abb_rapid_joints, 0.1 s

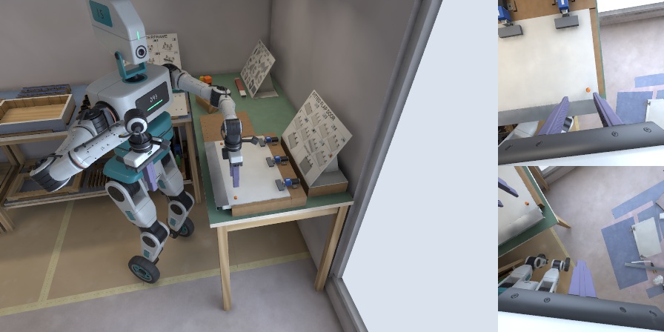R joints 95 68 -67 112 103 -115 47, 379 -340 279, 0 0 -100, 0 -100 0, 0. L joints 84 -5 -77 52 -103 97 93, 540 -41 132, 0 0 -100, 60 -80 0, 60. Torso joints 379. Base. Camera 1002 -919 1028, -32 70 -64, 91 42 1
T_ROB_R: MoveAbsJ [95.2,68.4,-66.6,111.8,103.0,-115.3,46.7], vmax, fine, tool0;
T_ROB_R: g_MoveTo 0.0;
T_ROB_L: MoveAbsJ [84.0,-5.1,-77.0,52.4,-103.4,97.0,93.1], vmax, fine, tool0;
T_ROB_L: g_MoveTo 60.1;
Set_torso [379.3];
Set_base [0.0,0.0,0.0];

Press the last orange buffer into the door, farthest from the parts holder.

T_ROB_L: MoveAbsJ [85.8,-1.2,-75.3,58.3,-101.3,100.5,95.2], vmax, fine, tool0;
Set_base [0.2,0.0,0.0];
